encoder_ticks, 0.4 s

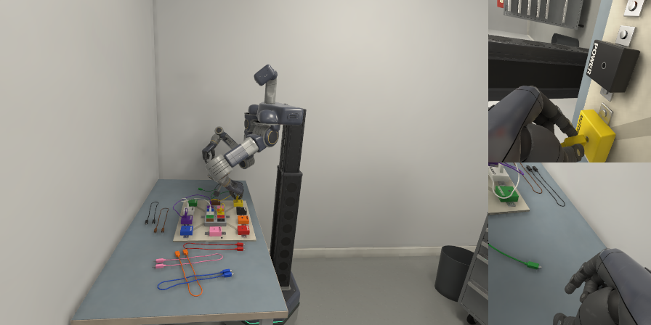R joints 75 25 -29 101 55 -112 -53, 361 -372 965, -8 12 -99, 82 57 0, 15, tips 15 26 125, 15 69 126, 6 43 74, -10 40 66, -21 39 59. L joints 32 64 -124 100 111 -61 -152, 184 12 859, -15 -59 -80, 96 -26 2, 2, tips 16 -34 125, 16 -56 126, 7 -45 63, -10 -43 56, -22 -42 51. Torso joints 653. Base. Camera 323 1445 1485, -11 -96 -27, -99 10 5
2897,2329,1714,3194,2677,776,1450,15,15,26,125,15,69,126,6,43,74,-10,40,66,-21,39,59,2411,2776,638,3181,3314,1352,320,2,16,-34,125,16,-56,126,7,-45,63,-10,-43,56,-22,-42,51,653,0,0,2048

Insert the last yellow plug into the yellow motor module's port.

2897,2330,1714,3194,2677,775,1451,15,15,26,125,15,68,126,6,43,74,-10,40,66,-21,39,59,2413,2777,637,3183,3312,1353,322,4,16,-32,125,16,-59,126,7,-45,63,-10,-43,56,-22,-42,51,653,0,0,2048
